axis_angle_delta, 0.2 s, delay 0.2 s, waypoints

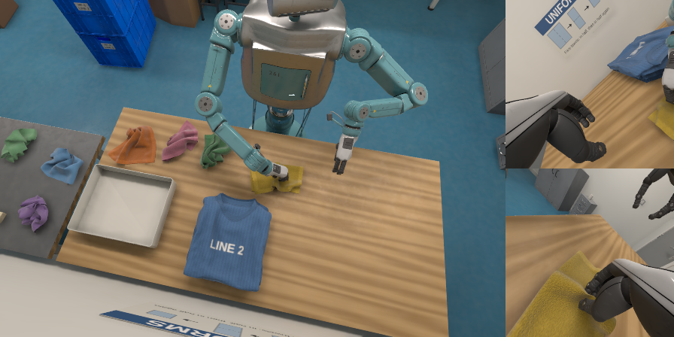R 470 48 812, 1 -1 -100, -7 100 -1, 4, tips 16 39 123, 20 58 125, 4 58 125. L 436 263 983, 20 0 -98, -98 0 -20, 40, tips 15 -19 124, 21 -74 125, 4 -74 125. Base. Camera 903 30 1982, -36 -8 -93, -20 98 -1

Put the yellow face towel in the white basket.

right position: 0.0 0.0 3.9; rotation: 0.53 0.48 -0.70 0.9; gripper: 0.0; thumb: 0.5 3.7 -2.1; index: 0.0 -2.6 -1.3; middle: 0.1 -1.2 -0.5
left position: 0.0 0.0 0.0; rotation: 0.07 0.18 -0.98 0.7; gripper: 4.0; thumb: 0.0 0.0 0.0; index: 0.0 0.0 0.0; middle: 0.0 0.0 0.0
base: 0.0 0.0 0.0
